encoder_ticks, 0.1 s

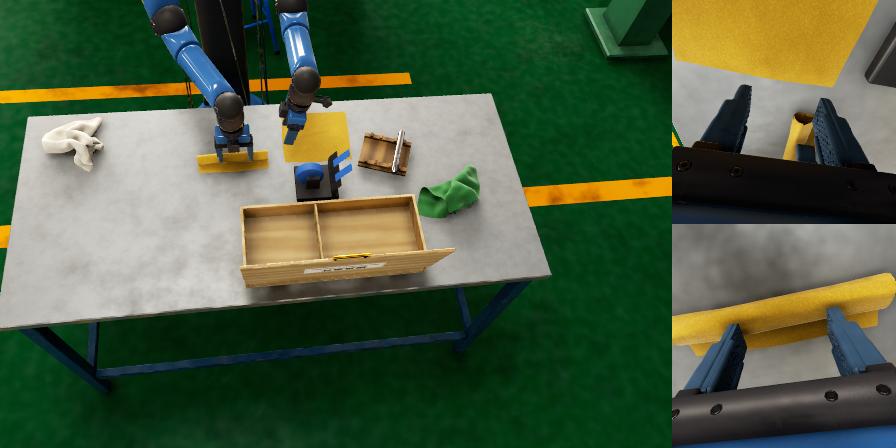R joints -25 23 67 0 -90 29, 527 -7 895, 0 0 -100, 6 100 0, 77. L joints -2 9 93 13 -102 -90, 485 158 932, -2 -21 -98, 100 -8 0, 60. Torso joints 812. Base. Camera 1540 1 2312, -46 15 -88, 18 98 8
1763,2309,2809,2048,1027,2375,77,2030,2146,3105,2190,887,1019,60,812,0,0,2048

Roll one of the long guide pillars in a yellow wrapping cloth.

1762,2307,2816,2048,1024,2375,77,2030,2146,3105,2190,887,1019,60,812,0,0,2048
